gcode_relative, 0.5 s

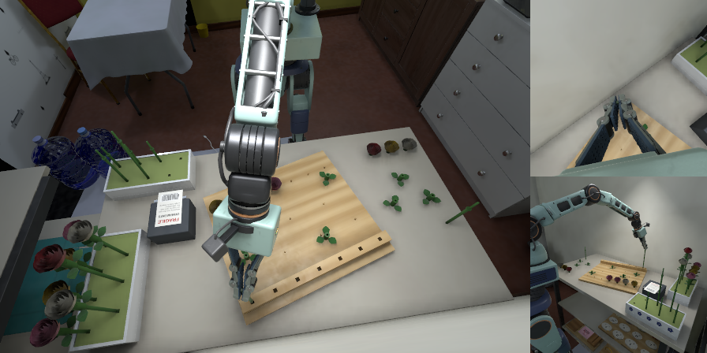R 834 -82 1021, 50 -14 -85, -27 -96 0, 4. Base. Camera 904 -18 1524, -53 -3 -85, 2 100 -5

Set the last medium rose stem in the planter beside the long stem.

G91 G1 X-71.6 Y-50.7 Z46.0 A0.1 B0.2 C-0.5 S0.0
